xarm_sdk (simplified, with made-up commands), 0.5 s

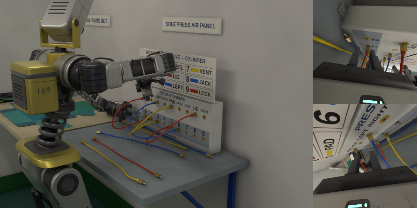R 556 150 205, 52 53 -66, -23 -66 -72, 30. L 573 255 69, 63 -73 -26, 5 -30 95, 30. Base. Camera -528 -1244 617, 61 75 -25, 77 -63 1
right.set_servo_cartesian([556.3, 150.1, 205.5, -132.8, -12.7, -33.0])
right.set_gripper_position(229)
left.set_servo_cartesian([573.2, 255.5, 68.7, 105.5, -8.8, 38.6])
left.set_gripper_position(231)
base.move(0.0, 0.0, 0.0)

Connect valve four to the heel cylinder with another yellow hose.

right.set_servo_cartesian([538.0, 29.5, 213.2, -140.1, 5.0, -42.0])
right.set_gripper_position(198)
left.set_servo_cartesian([556.8, 281.1, 67.1, 112.7, -7.8, 47.9])
left.set_gripper_position(184)
